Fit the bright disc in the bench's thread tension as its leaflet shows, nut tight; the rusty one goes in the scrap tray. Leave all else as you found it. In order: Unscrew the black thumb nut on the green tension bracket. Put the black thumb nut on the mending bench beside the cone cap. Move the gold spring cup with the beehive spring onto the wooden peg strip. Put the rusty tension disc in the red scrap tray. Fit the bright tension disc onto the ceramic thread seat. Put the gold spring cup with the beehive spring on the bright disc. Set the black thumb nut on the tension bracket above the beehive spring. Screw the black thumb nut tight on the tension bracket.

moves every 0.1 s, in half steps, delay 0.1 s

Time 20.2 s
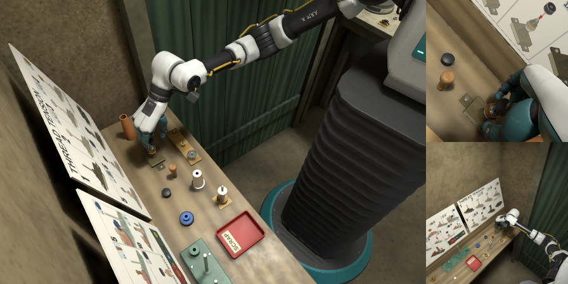C554 R455670376500600500436500423021t514522624i515572625m506543574r490540566l478539559e537631434

R454498495
R457498531i500501500
R453496538i500501500
R467496529t491503500
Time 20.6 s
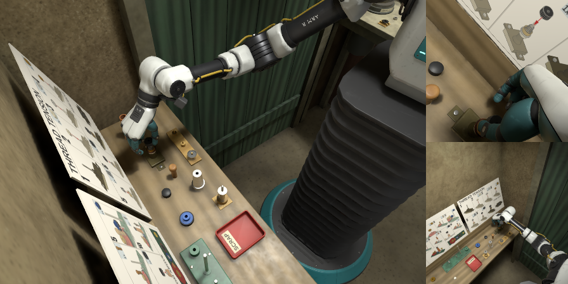C554 R447670374501600500437501423023t525519625i515571625m506543574r490540566l478539559e533629428

R513496514t490511499
R547498501500502500500t496507499
R536494499500508502500t499502499
R516494499500526500500t501500500
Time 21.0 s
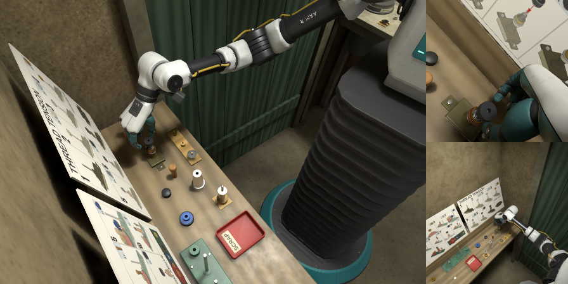C554 R448671378500600500435500424019t514523624i515571625m506543574r490540566l478539559e534629434

R506496499500556500500t501499500
R502498498500580500500
R500498498500592500500
R502498498500596500500
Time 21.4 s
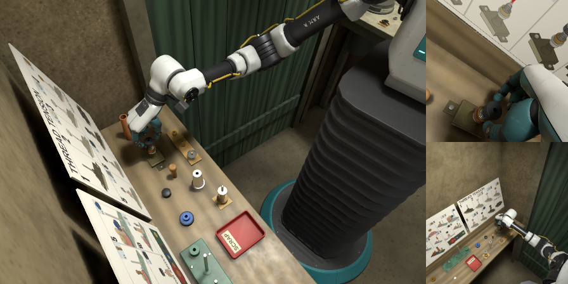C554 R449670378500600500412500452020t515523624i515571625m506543574r490540566l478539559e539634431

R502496500502596502500
R502496500502598502500
R502496500502598500500
R502496498502598500500
